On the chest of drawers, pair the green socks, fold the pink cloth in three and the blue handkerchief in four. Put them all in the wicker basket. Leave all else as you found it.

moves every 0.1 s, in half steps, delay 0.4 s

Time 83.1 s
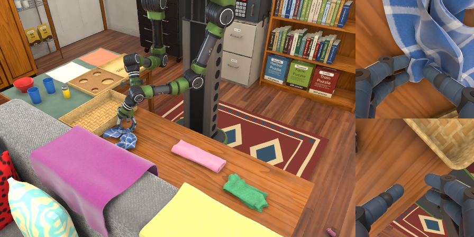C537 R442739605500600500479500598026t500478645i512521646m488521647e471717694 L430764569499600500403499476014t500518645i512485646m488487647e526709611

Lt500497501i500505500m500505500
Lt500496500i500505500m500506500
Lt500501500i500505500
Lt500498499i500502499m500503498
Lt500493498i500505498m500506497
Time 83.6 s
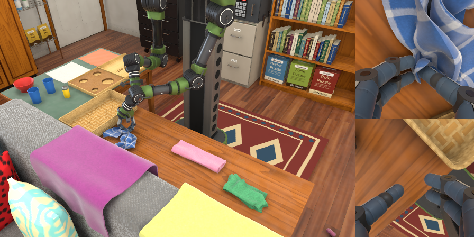C537 R443739605500600500479500598026t500478645i512521646m488521647e471717694 L430763569499600500403499476002t500513645i512493647m488495647e526709611

Lt500489496i500507496m500508496
Lt500487495i500509496m500510495
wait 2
L524490501
L546472497
L574452493
L593442491502500499500
L612450490
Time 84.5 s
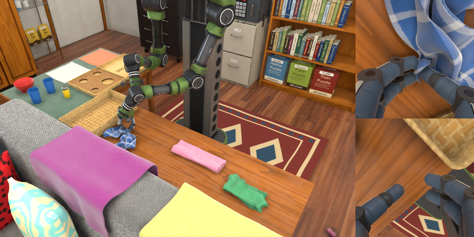C537 R442739605500600500479500598026t500478645i512521646m488521647e471717694 L431763569499600500403499476000t500512645i512496647m488497647e526709611

L623466488
L629482487
L632492488
L632502488
L630512489
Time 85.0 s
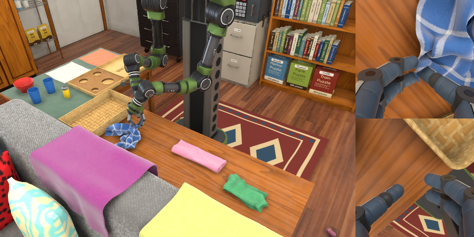C537 R443738605500600500479500598026t500478645i512521646m488521647e471717694 L448755567500600500403500476000t500512645i512496647m488497647e536713614

L623524488
L612532490
L595532492
L572528494499500498500
L544518498
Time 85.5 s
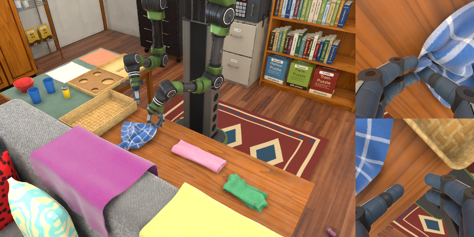C537 R443739605500600500479500598026t500478645i512521646m488521647e471717694 L475754564500600501403500476000t500512645i512496647m488497647e554716623

L521508499
L507502500
hold
hold
hold
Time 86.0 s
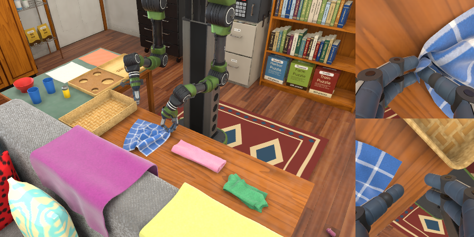C537 R443739605500600500479500598026t500478645i512521646m488521647e471717694 L492760562500600501403500476000t500512645i512496647m488497647e563716632

Lt500490496i500506497m500507496
Lt500498499i500497499m500497499
Lt500507500i500487500m500486500
Lt500510500i500484500m500484500
Lt500510501i500486501m500486500
hold
Li500497500m500497500
hold
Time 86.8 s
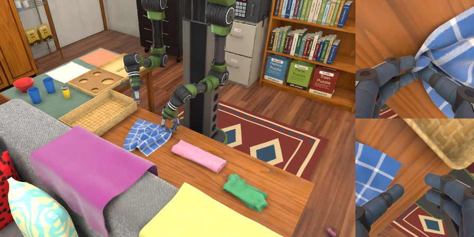C537 R443739605500600500479500598026t500478645i512521646m488521647e471717694 L492760562500600500403501476008t500515645i512489646m488489647e563716632

R500500493 L500484500
R499502479500502500500 L499458498
R495506451500504500500 L491432489500498500500
R491510418500508500500 L478422473500494500500
R487514390500510500500 L462432455500490500500
R484514370498510501500 L450456439500484500500
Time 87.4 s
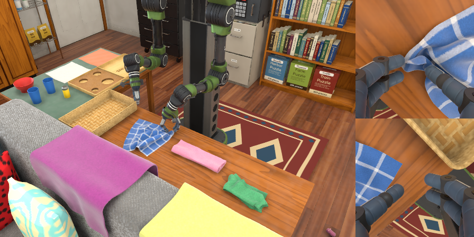C537 R443739604500600500479500598026t500478645i512521646m488521647e471717693 L492759562500600500403501476026t500522646i512479647m488479647e563716632

R484512363498510501500 L442480430500482500500
R486510362498512501500 L438492425500480500500
R486510362498512501500 L436496425500480500500
R485510360498512501500 L435496423498480501500
R485512360498512501500 L435498423498482501500
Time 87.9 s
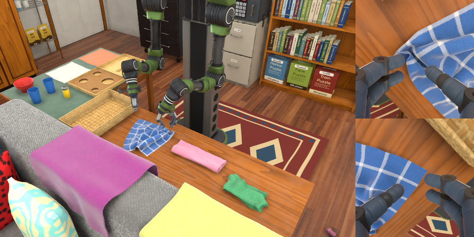C537 R440741587500600501484499599026t500478645i512521646m488521647e466716680 L486747556500600500404500471026t500522646i512479647m488479647e556716624

R483512361497512499500 L436498422498482501500
R484518366497512499500 L437506424498482501500
R485526375496510500500 L441516429498482501500
R488536392497510502500 L446528437498482501500
R491542418 L456536450498486501500
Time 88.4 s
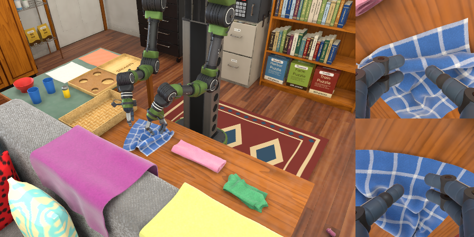C537 R436744555500600501493499600026t500478645i512521646m488521647e458705650 L471746538501600501410501457026t500522646i512479647m488479647e541712606

R495536447498504501500 L470534464498490501500
hold
hold
hold
hold
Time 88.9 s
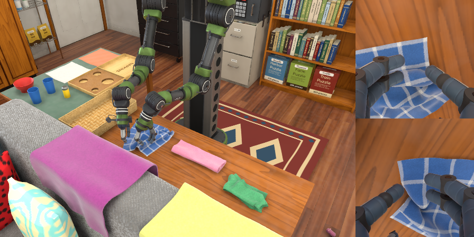C537 R434750532500600501499499600026t500478645i512521646m488521647e455694633 L460751524501600501415501447026t500522646i512479647m488479647e532707597

hold
R499518503t500496500i500504500m500504500 L503518501t500504500i500496500m500496500
R499536503498502501500 L504534502
R500550504 L506548501
R502550503i500502500 L504550502497498499500
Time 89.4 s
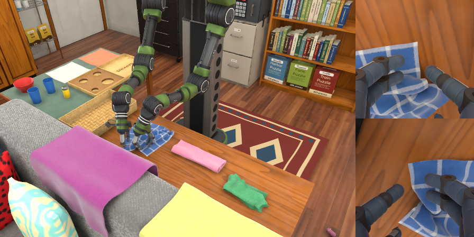C537 R433753529500600500500500600026t500478645i512521646m488521647e455691630 L458753522500600500417500445026t500522646i512479647m488479647e531706596

R501542502 L503542501
R501532502 L502532503
R499518503 L501518502
hold
hold
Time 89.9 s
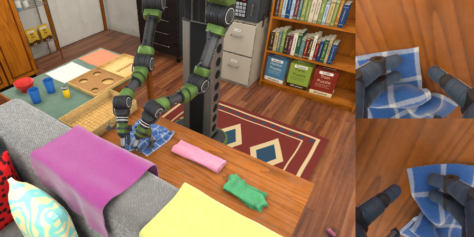C537 R433761529500600500501500600034t500474645i512525646m488525647e455690629 L459761522500600500417500445034t500526646i512475647m488475647e532707597

hold
Rt500504500i500497500m500497500 Lt500495500i500504501m500503501
Rt500505500i500496500m500496500 Li500504500m500504500
Lt500495500i500505500m500504500
Rt500505500i500496500m500496500 Lt500495500i500505500m500505500
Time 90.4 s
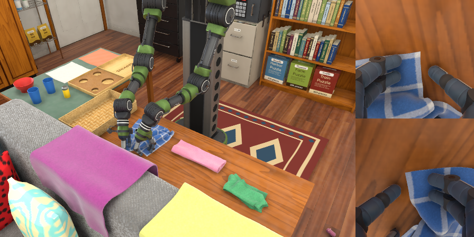C537 R433764529500600500501500600034t500474645i512525646m488525646e454689628 L459764522500600499417500444034t500526646i512475646m488475646e532707596

Rt500505500i500496501m500496501 Lt500495500i500505500
Lt500494500i500505500m500504500
Rt500505500i500496500m500496500 Lt500494500i500505500m500504500
Rt500505500i500496500m500496500 Lt500494499i500504500m500504500
Rt500505500i500496500m500496500 Lt500494499i500504500m500504500
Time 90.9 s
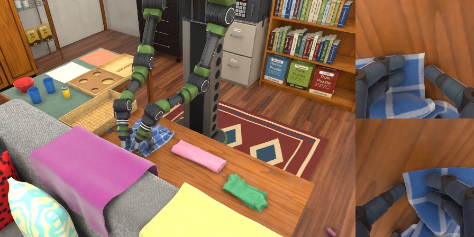C537 R433764529500600500501500600022t500480645i512520646m488520646e454689628 L459764522500600499417499444022t500520646i512481646m488480646e531707596

Rt500505500i500496500m500496500 Lt500495500i500504500m500504500
Rt500505500i500496500m500496500 Lt500496500i500504500
Rt500505500i500496500m500496500 Lt500496501i500504501m500503501
Rt500505500i500496500m500496500 Lt500495500i500504500m500504500
Rt500505500i500496500m500496500 Lt500495500i500504500m500504500
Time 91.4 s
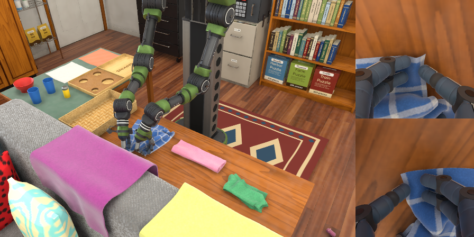C537 R433764529499600499501501600011t500487645i512515646m488515646e454689628 L459764522500600499417499444009t500512645i512487646m488485646e532707596

Rt500505500i500496500m500496500 Lt500494500i500505500m500505500
Rt500505500i500496500m500496500 Lt500495500
Rt500505500i500496500m500496500 Lt500495500i500505500m500504500
Ri500495500m500495500 Li500506499m500505500
Rt500502499i500494500m500495500 Lt500498499i500504499m500506500
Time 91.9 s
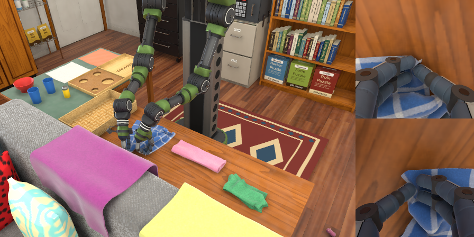C537 R433764528499600499501501600000t500494646i512509646m488509646e454689629 L459764522500600499417499444000t500506646i512493647m488491646e532707596

Ri500493499m500494499 Li500502499m500507500
Rt500503499i500497499m500495499 Lt500495498i500504499m500503499
Rt500508497i500495498m500495498 Lt500491496i500506497m500505497
Rt500513494i500493496m500493496 Lt500487494i500509496m500508496
Rt500515493i500490495m500490495 Lt500485493i500511495m500510495
hold
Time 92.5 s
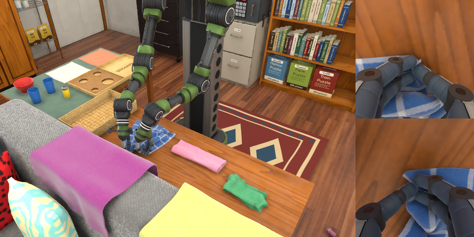C537 R433763529499600499501501600000t500493647i512507648m488506648e454689629 L459763522500600499417499444000t500507647i512494648m488494648e532707596

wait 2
R499480506502500499500 L502482503
R496452505 L504452502502500499500
R493414504 L503414501
R492388505 L502388499503502501500
R489374509502502499500 L502374499
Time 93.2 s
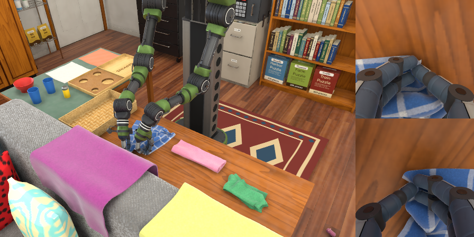C537 R433764528499600499501501600000t500495646i512507647m488506647e454689629 L459763522500600499417499444000t500505646i512495647m488494647e532707596

R485368510 L502368496
R479366508 L504368495502502499500
R476368511 L505368492
R469368515500502500500 L505368492500504500500
R464370518500504500500 L505370490
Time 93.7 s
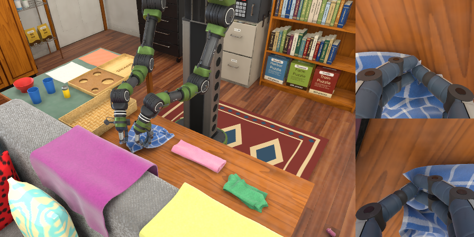C537 R432745529500600500502500600000t500495646i512507647m488506647e454691631 L459744521500600500417500445000t500505646i512495647m488494647e530705594

R456374523500506500500 L506376487498504501500
R445380530502506499500 L504382481495502503500
R435390539500508500500 L503390475489500509500
R428400543497510502500 L501400471482496516500
R433420547489512505500 L491420475470494528500
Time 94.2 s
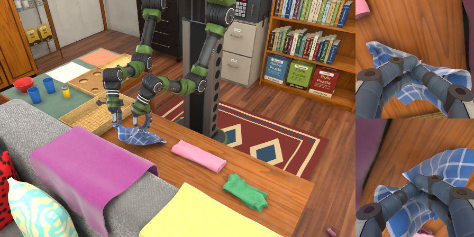C537 R425717532500600499503501600000t500495646i512507647m488506647e450688628 L460717519499600500416500446000t500505646i512495647m488494647e525700587

R443440545484512508500 L482442478459492540500
R461464539479510508500 L474466486453492546500
R472478530478508509500 L475480490453492546500
R481488522481506507500 L477490493459494540500
R486492516485506507500 L482494497468496532500
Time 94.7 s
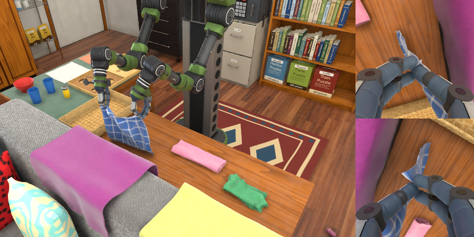C537 R412696539499600496510504599000t500495646i512507647m488506647e443686629 L459696513488599488417483446000t500505646i512495647m488494647e524698584

R492496510 L487496499480498520500
L496498500490498511500
hold
L501500502
R502498503 L501500502498500501500
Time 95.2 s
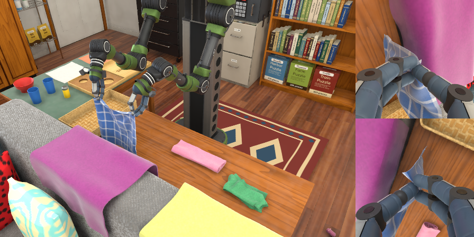C537 R406692544493598482515519597000t500495646i512507647m488506647e443691635 L454692510463584460430446453000t500505646i512495647m488494647e532706595

hold
hold
hold
hold
hold
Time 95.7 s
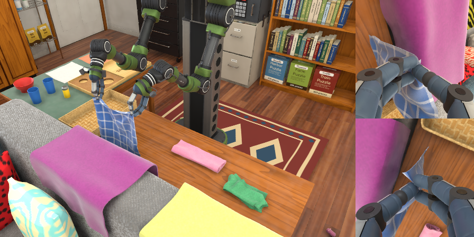C537 R406692545492598482515519597000t500495646i512507647m488506647e443692635 L453692510460581457432443454000t500505646i512495647m488494647e533707596

hold
hold
hold
hold
hold
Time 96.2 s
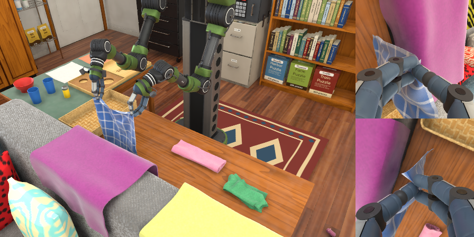C537 R406692545492598482515519597000t500495646i512507647m488506647e443692635 L453692510460581457432443454000t500505646i512495647m488494647e533707596

hold
R502504503 L501502502510502489500
R502510506503500498500 L502508503519502478500
R504520510505500497500 L503514505532504465500
R509526518505500497500 L510522512539506461500
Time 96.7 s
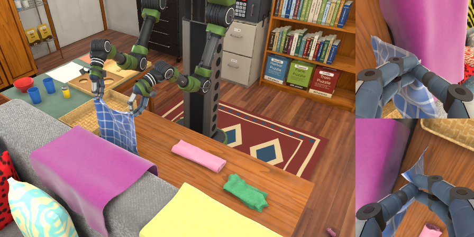C537 R406692545492598482515519597000t500495646i512507647m488506647e443692635 L453692510460581457432443454000t500505646i512495647m488494647e533707596

R528536541500498500500 L528530537536506463500
R548542569494496502500 L550538563526506474500
R564546590490494504500 L565542587513506487500
R570544600492494503500 L572542599502504496500
R572548599498494501500 L572546599500504500500
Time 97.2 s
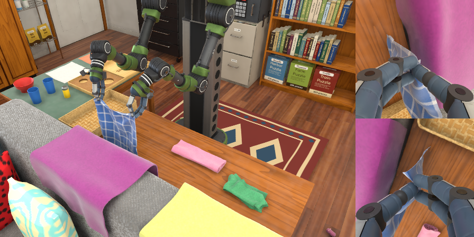C537 R407695546493599484516517597000t500495646i512507647m488506647e444694637 L454696511476594474422465448000t500505646i512495647m488494647e526701588

R570556595506494498500 L570554595
R565568587512494497500 L563566588506504494500
R559578581516494495500 L560578583511504488500
R555586576517494494500 L555586576515504483500
R554590575519494493500 L553590573519502481500
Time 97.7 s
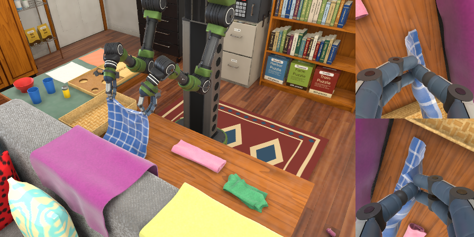C537 R419704563492597479512522597000t500495646i512507647m488506647e453706654 L467704528483597481418475448000t500505646i512495647m488494647e535708598

R551588569519494493500 L549586571519502481500
R547580563517496494500 L545580564518502484500
R539568554516496495500 L539566554515502486500
R531552542511496495500 L531554542512502490500
R520532528 L519532526509502492500
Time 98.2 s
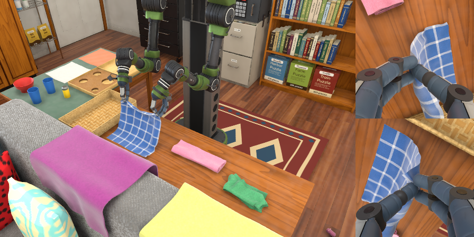C537 R432723581497599490508510599000t500495646i512507647m488506647e463715674 L480722546491599490415488449000t500505646i512495647m488494647e550715617

R510516512503498498500
R503504505502500499500 L503504505
hold
hold
hold
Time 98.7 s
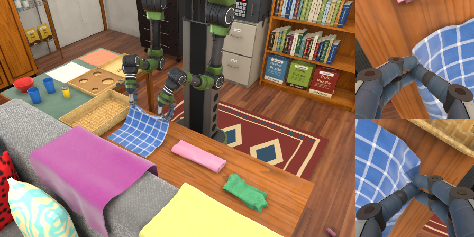C537 R439735591500600499505501600000t500495646i512507647m488506647e467716683 L487734556500600500414500449000t500505646i512495647m488494647e555716622

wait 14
R484506482500502500500 L484506482
R463514460500506500500 L465514460498498501500
R440522436500510500500 L444522434
R425528419500512500500 L429528417498496501500
R417532410501514502500 L422534407
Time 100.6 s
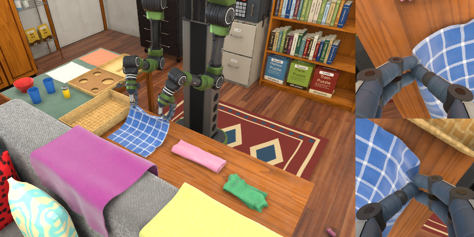C537 R439735591500600500505500600000t500495646i512507647m488506647e467716682 L488735556501600500414501449000t500505646i512495647m488494647e555716622

R418540408499514503500 L420540404498496501500
R422554410498514501500 L424554406
R429568415498512501500 L432568411498496501500
R440576424498510501500 L442576423498496501500
R450578437498508501500 L454578435
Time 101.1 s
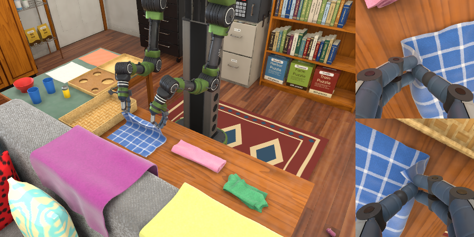C537 R428740578501600500512500599000t500495646i512507647m488506647e461713670 L476740543501600500415501448000t500505646i512495647m488494647e545714612

R463568453498508501500 L467568452499496503500
R474554467 L477554467
R488532481 L487532482
R496514493
R500504500 L499504498
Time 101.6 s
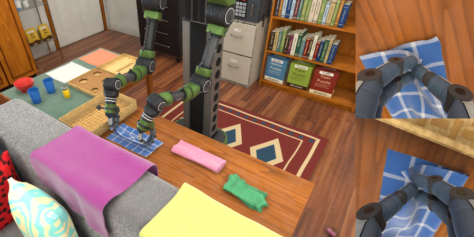C537 R413754560501600501520499598000t500495646i512507647m488506647e453707655 L462754525501600500416501446000t500505646i512495647m488494647e534708598

hold
R501500502498500501500
hold
hold
hold
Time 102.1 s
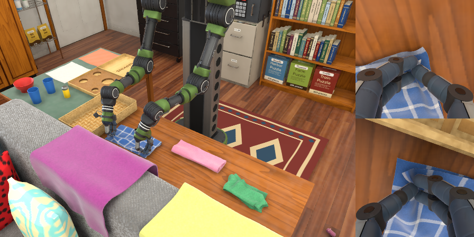C537 R410761556500600500522500598000t500495646i512507647m488506647e451704651 L459761520500600500417500445000t500505646i512495647m488494647e531706595

hold
hold
R501498502
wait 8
Rm500491496
Rt500506496i500496497m500496497 Lt500494496i500504497m500504497
Rt500492499i500506499m500507499 Lt500507499i500493499m500493499
Rt500484500i500513500m500514500 Lt500516499i500485499m500486499
Rt500482500i500514500m500515500 Lt500518500i500484500m500485500
Rt500489500m500510500 Lt500512501i500489501m500490501
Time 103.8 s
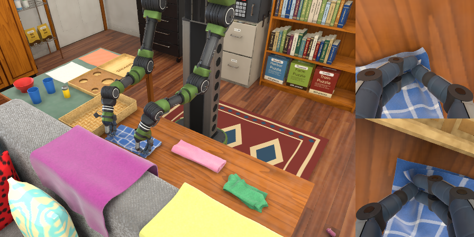C537 R410761556500600500522500598000t500495646i512507647m488506647e451705651 L459761520500600500417500445000t500505646i512495647m488494647e531706595

Ri500504500m500504500 Lt500504500i500496500
Li500499500
R501494502 L501494502
R503472501500498500500 L503470505
R509446499500492500500 L509444514499502498500
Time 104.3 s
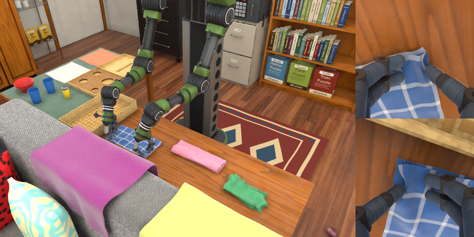C537 R410761556500600500522500598026t500478645i512521646m488521646e451705651 L459761520500600500417500445026t500522646i512479646m488479647e531706595

R524434497500476500500 L527428539497508499500
R542440492500458500500 L547428567500514500500
R557460490500442500500 L567442590500520500500
R567480486500432500500 L578458604502524499500
R571492486500426500500 L583470613502526499500
R573498485500424500500 L584476615502526499500
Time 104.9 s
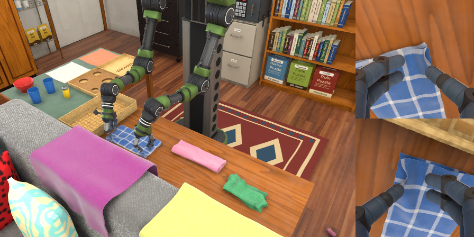C537 R411755555500600500518500598026t500478645i512521646m488521646e451705651 L460754522500600500416500446026t500522645i512479646m488479647e532707596

R573498485500422500500 L583476616502526499500
R573502485500424500500 L582476614502526499500
R571506486500426500500 L576474606502524499500
R567512486499430498500 L568476592502522499500
R558514487501438497500 L552478571502516499500
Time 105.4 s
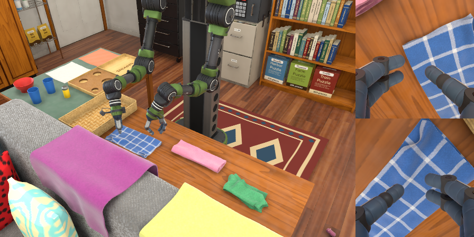C537 R424750552499600500470500595026t500478645i512521646m488521646e452704649 L475745543500600499408499460026t500522645i512479646m488479647e546714613

R547518492501452497500 L537484550502512499500
R527512495500470500500 L519490530
R514506500
hold
R501498502 L502498503
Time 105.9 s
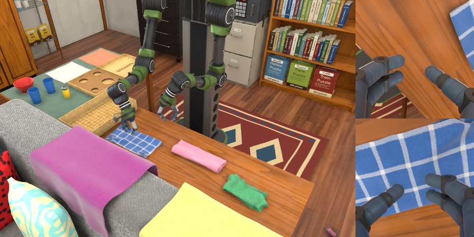C537 R440752549499600500423500564026t500478645i512521646m488521646e454700642 L491740564500600499403500477026t500522645i512479646m488479647e562717630

L501498502
hold
R498508501t500491500i500509500m500509500
R494524499501498497500t500490500i500510500m500510500
R493540500
R493548500
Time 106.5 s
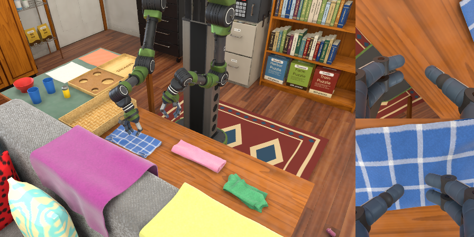C537 R442754548499600500418500557026t500478645i512521646m488521646e454699641 L493739567500600500402500479026t500522645i512479646m488479647e563717631

R494548502
R497538502
R498526501
hold
hold
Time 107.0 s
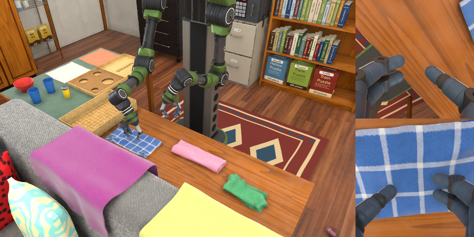C537 R441760548501600500417500556045t500468645i512531646m488531646e453698640 L493739567500600500402500479026t500522645i512479646m488479647e563717631

Ri500500501
Rm500500501
hold
Rt500504501i500497501m500497501
Ri500495500m500495500
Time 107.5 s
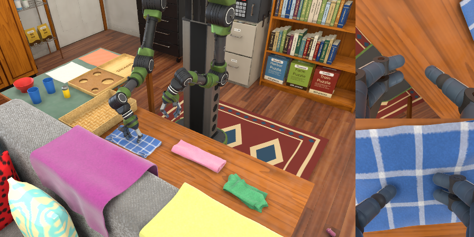C537 R441764548500600500417500556046t500468645i512531646m488531646e453698639 L493739567500600500402500479026t500522645i512479646m488479647e563716631

Rt500505500
Rt500506500i500495500m500495500
Ri500495500m500495500
Rt500505500
Rt500505500i500495500m500495500
Rt500505500i500495500m500496500
Rt500505500m500496500
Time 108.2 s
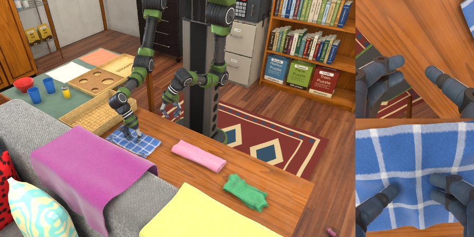C537 R441764547500600500417500556035t500473646i512526646m488526646e453698639 L493739567500600500402500479026t500522645i512479646m488479647e563717631

Rt500505500i500496500m500496500
Rt500505500i500496500m500496500
Rt500505500i500496500m500496500
Rt500505500i500496500m500496500
Rt500504500i500496500m500496500
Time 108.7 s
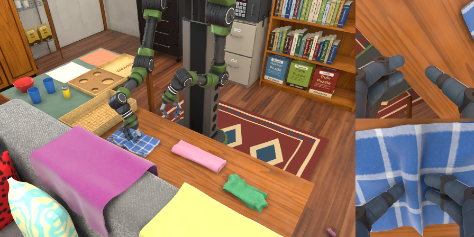C537 R441764547500600500417501556024t500479645i512520646m488520646e453698639 L493739567500600500402500479026t500522645i512479646m488479647e563717631

Rt500504500i500496500m500496500
Rt500504500i500496500m500496500
Rt500504500i500496500m500496500
Rt500504500i500495500m500496500
Rt500505500i500495500m500495500
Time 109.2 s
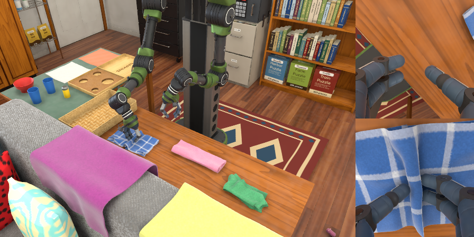C537 R441764547501600499417501556012t500486645i512515646m488515646e453698639 L493739567500600500402500479026t500522645i512479646m488479647e563717631

Rt500505500i500495500m500495500
Rt500500499i500499500m500495500
Rt500499499m500494499
Rm500493499
Rt500504499i500497499m500498499
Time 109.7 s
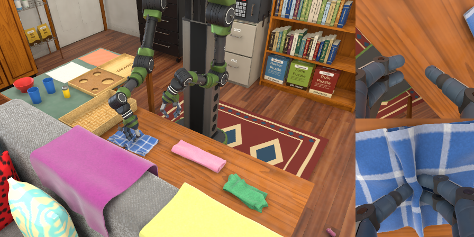C537 R440764547500600500417501556005t500490646i512513647m488511647e453698639 L493739567500600500402500479026t500522645i512479646m488479647e563717631

Rt500508497i500494498m500496498
Rt500512496i500491497m500493497
Rt500511496m500492497
Rt500509496m500493497
hold
hold
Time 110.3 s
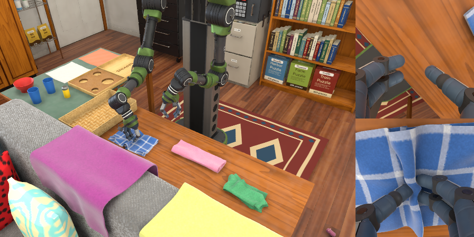C537 R440764548500600500417500556000t500491645i512511646m488507646e453698639 L493739567500600500402500479026t500522645i512479646m488479647e562717631

hold
R506478501
R511446498
R516408492
R521382489
R533374481500502500500
R548376472
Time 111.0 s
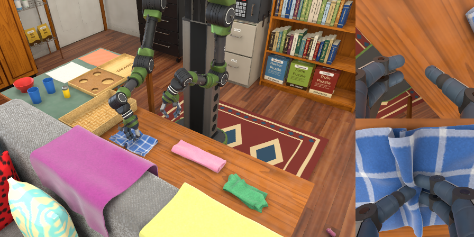C537 R441761547500600500417500556000t500494644i512508646m488507646e453698639 L493739567500600500402500479026t500522645i512479646m488479647e563717631

R572394457502502499500
R591416445502502499500
R601444439
R601464436500504500500
R591478445
